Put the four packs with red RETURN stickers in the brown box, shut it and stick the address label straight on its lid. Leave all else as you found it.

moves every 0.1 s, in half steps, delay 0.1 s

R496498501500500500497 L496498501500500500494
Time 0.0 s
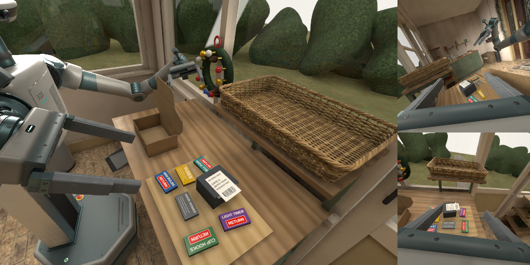C537 R466563312582550527533498405128e397598245 L486579443518507402404524484128e404623511

R508510500 L496496507505498503500
R525532494498498499494 L495496518512498505491
R551560489494498500500 L493492531524496509500
R573586484492496500494 L490490543533494513490
R587602482491496499500 L489488552541492517500
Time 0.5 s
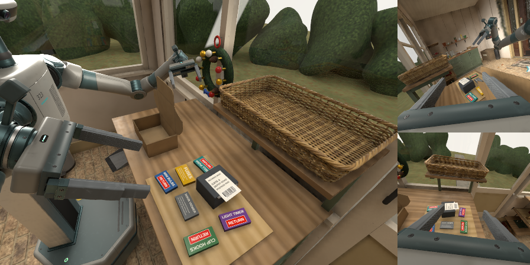C537 R471569311582550527533497406113e397602246 L485578446519515403404522484103e404620514

R592612480491496499495 L488488556543490518491
R594616478491496499500 L486488558544490520500
R595616477489496499493e475564522 L487488560544490520490
R596616479489498499500e481548518 L487488560546490520500
R599616480490498501493 L487488560546490520491
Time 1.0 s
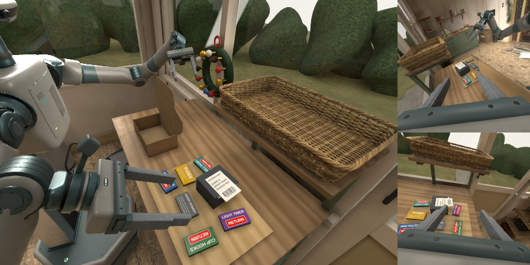C537 R491593306581552527537491407101e392620252 L483576458521547414402514484084e405599525

R599616482492500502500 L485486561546492520500
R599614482493502504492 L486486563546492520491
R602612486496506507500 L484484565546492520500e501392516
R605610489497510511490 L484484565546490520490e495384518
R605602495501516518500 L482482566546490520500
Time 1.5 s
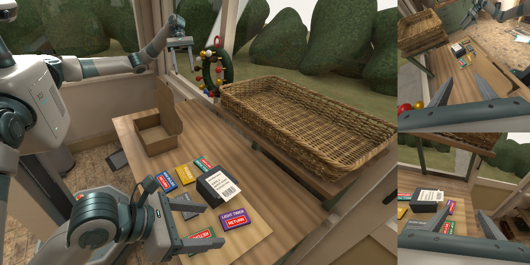C537 R509614303579556524536488408076e393624254 L481574468518571432402507482056e406584528

R601592503506522525496 L482482566545490518494e490384509
R586570509508526527500 L483482562541492517500e490390503
R564544512510526526500 L485484555536492514500e488400502
R540520513508520519500 L488486541526494511500e493426496
hold
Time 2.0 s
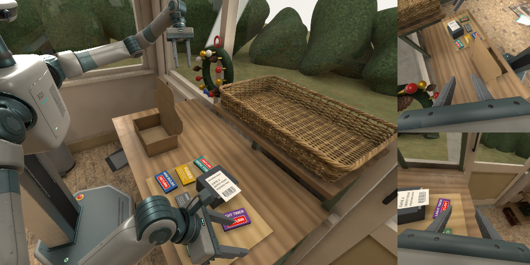C537 R527629304572567516524497403072e408622260 L479571479512588455403501477050e404562531

R506500505502506506500 L493494512
hold
hold
hold
hold
hold
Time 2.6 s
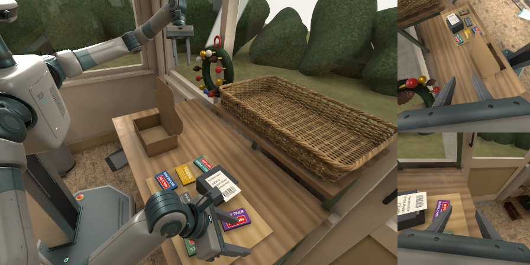C537 R529630304570570514520500402072e413622262 L478570482511591459403501476050e403556530

hold
R496494501 L494498502
hold
R496494501
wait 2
B499499501
B493495506
B483488516
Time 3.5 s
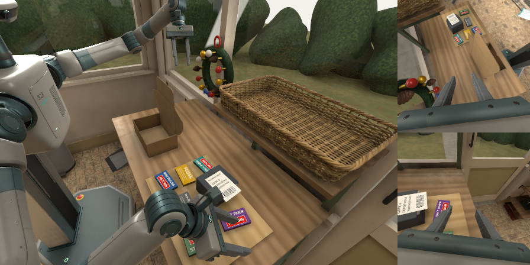C537 R529630304570570514520500402072e413621262 L478570482511591459403501476050e403556531

B471480527
B461473536
B453467543
B449464547
B448463548
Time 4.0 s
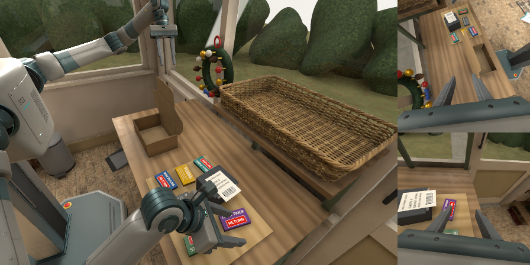C537 R524629311568570523532500405072e415621254 L452570481516591461407501464050e368556519

B451465547
B456468543
B463473536
B472480526
B483489516
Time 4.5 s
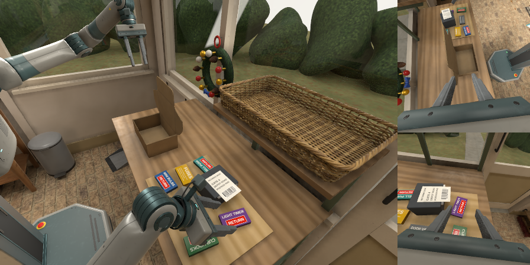C537 R519630318564570532545500411072e418621248 L424570476521591464413501451050e339556504

hold
hold
hold
hold
hold
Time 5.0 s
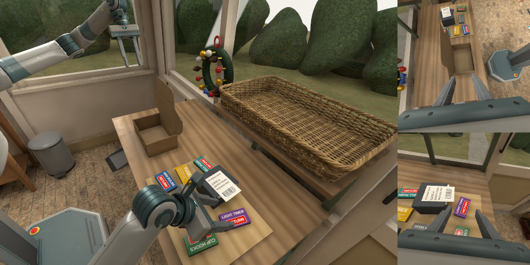C537 R518630321563570534548500412072e419621247 L419571476522591464414500449050e332557500

hold
hold
hold
R506518506
R516538512
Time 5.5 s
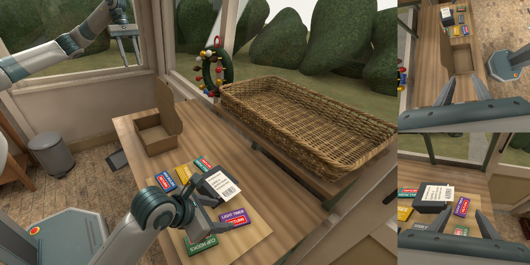C537 R518630320563570534548500412072e419622246 L418570475522591464414501449050e332556500

R532560522
R546570528
R551568530
R549562531 L496498501
R544552528
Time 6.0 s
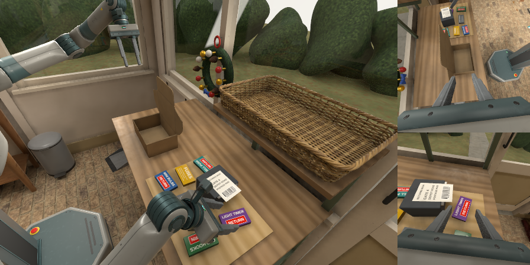C537 R524640323563570534548500412072e420626252 L418570475522591464414501449050e332556500

R541544523
R536540522
R533534519
R521524514
R511512507
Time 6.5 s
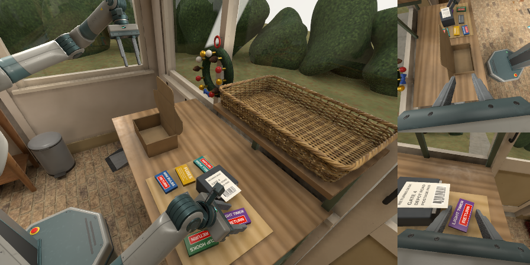C537 R533650328563570534548500412072e423630260 L418570475522591464414501449050e332556500

R503504503
hold
R498498501
R498496501500500500497
hold
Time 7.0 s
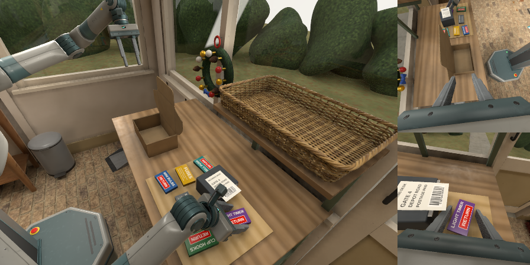C537 R535652329563570534548500412072e424630262 L418570475522591464414501449050e332556500

R498496501500500500497
hold
R498498501500500500497
hold
R496498501500500500497
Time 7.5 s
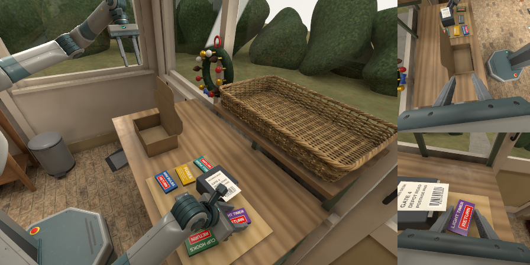C537 R535652329563570534548500412063e424630262 L418570475522591464414501449050e332556500

hold
R496496499500500500497
hold
R498496499500498500497
hold
